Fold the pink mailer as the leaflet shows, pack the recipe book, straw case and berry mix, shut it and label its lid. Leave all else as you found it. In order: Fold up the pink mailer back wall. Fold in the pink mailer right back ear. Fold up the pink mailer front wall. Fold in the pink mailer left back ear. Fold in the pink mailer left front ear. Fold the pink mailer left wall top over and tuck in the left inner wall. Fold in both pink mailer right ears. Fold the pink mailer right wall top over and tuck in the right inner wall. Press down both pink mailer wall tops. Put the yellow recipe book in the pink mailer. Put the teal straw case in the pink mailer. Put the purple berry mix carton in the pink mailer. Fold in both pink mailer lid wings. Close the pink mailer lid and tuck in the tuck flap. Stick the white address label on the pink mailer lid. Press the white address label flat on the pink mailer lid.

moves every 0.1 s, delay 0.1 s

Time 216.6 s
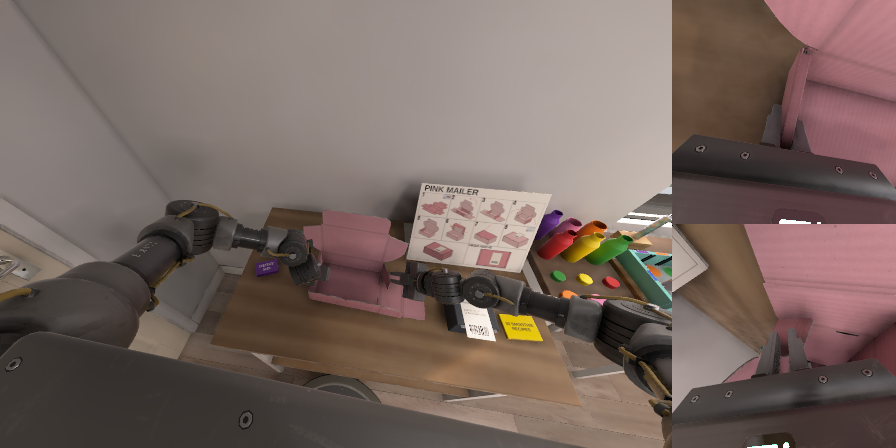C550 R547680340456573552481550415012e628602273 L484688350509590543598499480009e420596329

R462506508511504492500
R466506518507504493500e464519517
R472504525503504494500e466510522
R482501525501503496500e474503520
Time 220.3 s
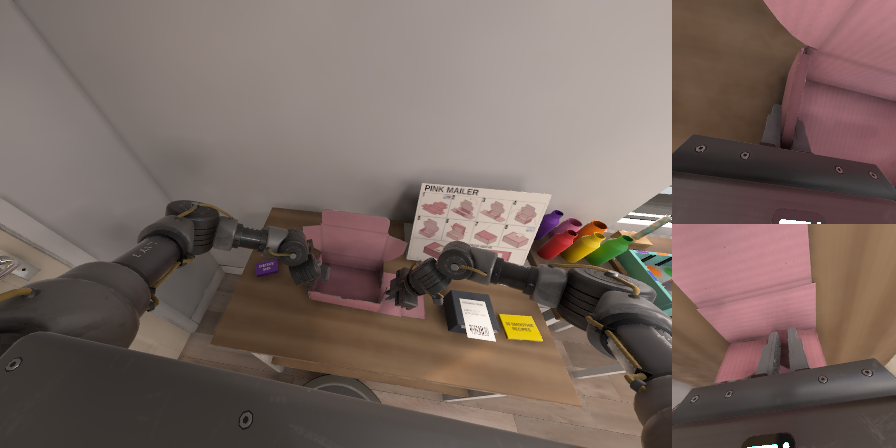C550 R542685325467594512480505402013e616598288 L484688350509590543598500481009e420596329

R460504495493500501500
R467503488494500501500
R480501488
R494500495
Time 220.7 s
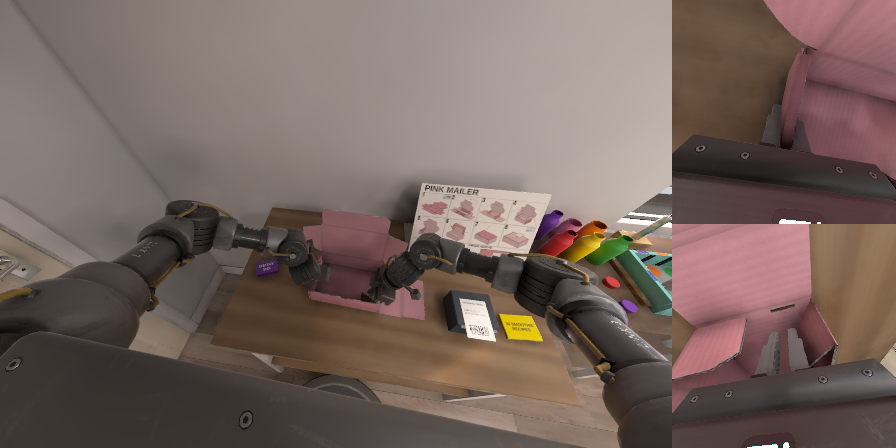C550 R528686325466594503479495402013e602601295 L484688350509590543598500480009e420596329

R512499506502500500500
R526499513505500499500
R538498510507500499500
R542496501508500499500
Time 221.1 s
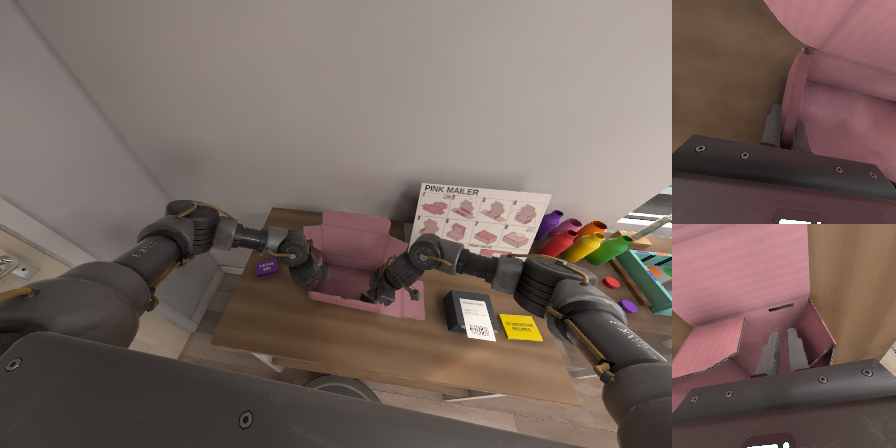C550 R530686326466594505479497402013e604601294 L484688350509590543598500480009e420596329

R543491488506500498500e542489478 L499502500502500498500
R543485478e543484477 L499502501501500497500
R543478472499500498500 L499502501501500496500
R544476469495500497500 L498502501501500495500
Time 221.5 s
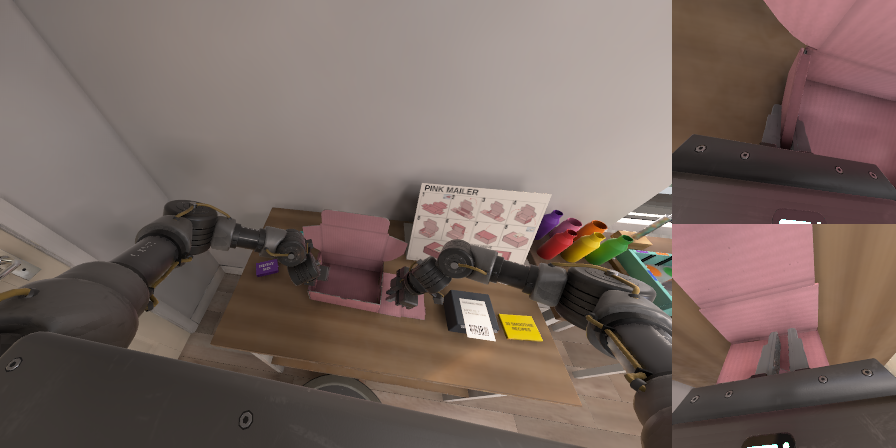C550 R544684324468594512479505402013e619597286 L484688350510590543598499480009e418595329

R546483469493500496500 L498501501501500495500
R549495470494500495500 L499502501501500495500
R551509471496500494500 L499502501
R549516473497500494500
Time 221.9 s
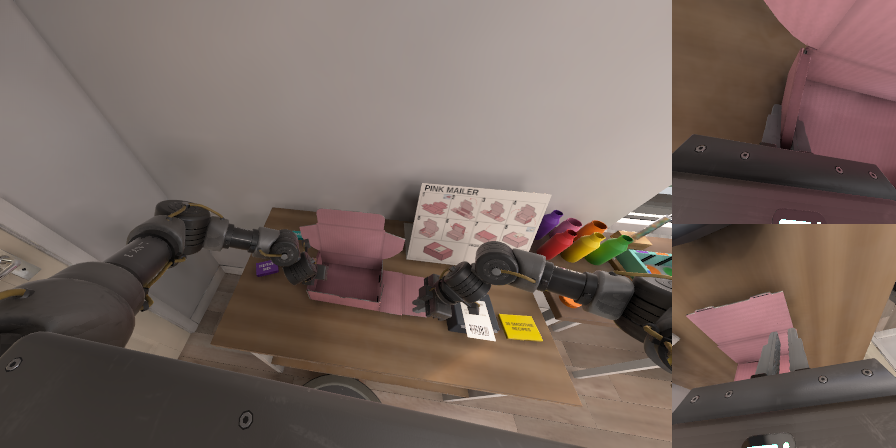C550 R565676311472596506479501402013e633590277 L484688350516590541598492480009e415595328

R532513482
hold
hold
hold
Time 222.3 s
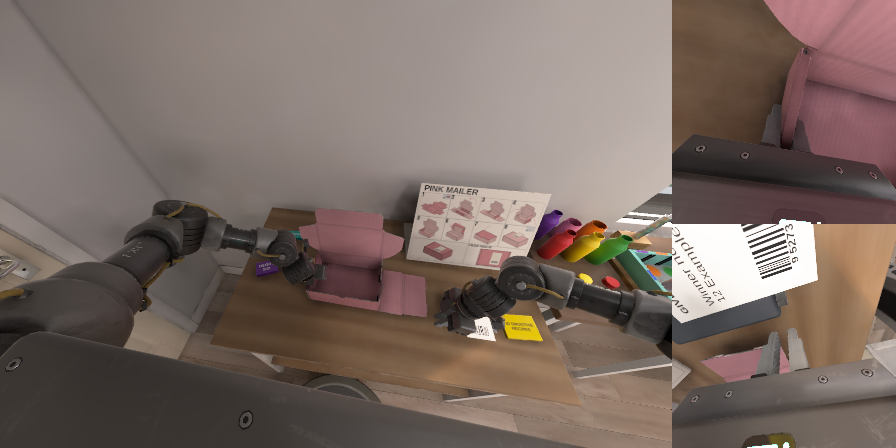C550 R578681303477597504479499402013e639589268 L483688350517590541598491480009e414595328

hold
hold
R499511500500500500540
R498521500500500500540e495509501
